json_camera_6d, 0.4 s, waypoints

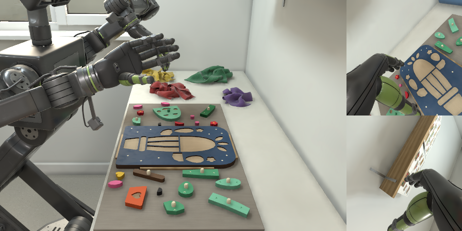R -23 -103 677, 85 -1 -52, 42 -57 71, 96, tips 15 -12 123, 21 106 124, 4 106 125, -13 107 122, -28 104 102. L -84 -166 1111, -1 90 43, -98 -9 18, 96, tips 15 12 123, 21 -106 124, 4 -106 125, -13 -107 122, -28 -104 102. Base. Camera 1433, 1 -90 -43
{"right": {"position": [-0.023, -0.103, 0.677], "rotation": [0.307, 0.821, 0.482, 0.419, -0.571, 0.706], "gripper": 0.096, "thumb": [0.015, -0.012, 0.123], "index": [0.021, 0.106, 0.124], "middle": [0.004, 0.106, 0.125], "ring": [-0.013, 0.107, 0.122], "little": [-0.028, 0.104, 0.102]}, "left": {"position": [-0.084, -0.166, 1.111], "rotation": [-0.198, 0.417, -0.887, -0.980, -0.091, 0.176], "gripper": 0.096, "thumb": [0.015, 0.012, 0.123], "index": [0.021, -0.106, 0.124], "middle": [0.004, -0.106, 0.125], "ring": [-0.013, -0.107, 0.122], "little": [-0.028, -0.104, 0.102]}, "base": [0.000, 0.000, 0.000]}

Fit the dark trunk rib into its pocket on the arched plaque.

{"right": {"position": [0.015, -0.035, 0.711], "rotation": [0.164, 0.044, 0.985, 0.491, -0.870, -0.043], "gripper": 0.096, "thumb": [0.015, -0.012, 0.123], "index": [0.021, 0.106, 0.124], "middle": [0.004, 0.106, 0.125], "ring": [-0.013, 0.107, 0.122], "little": [-0.028, 0.104, 0.102]}, "left": {"position": [-0.084, -0.167, 1.111], "rotation": [-0.198, 0.416, -0.887, -0.980, -0.091, 0.176], "gripper": 0.096, "thumb": [0.015, 0.012, 0.123], "index": [0.021, -0.106, 0.124], "middle": [0.004, -0.106, 0.125], "ring": [-0.013, -0.107, 0.122], "little": [-0.028, -0.104, 0.102]}, "base": [-0.001, 0.000, 0.000]}
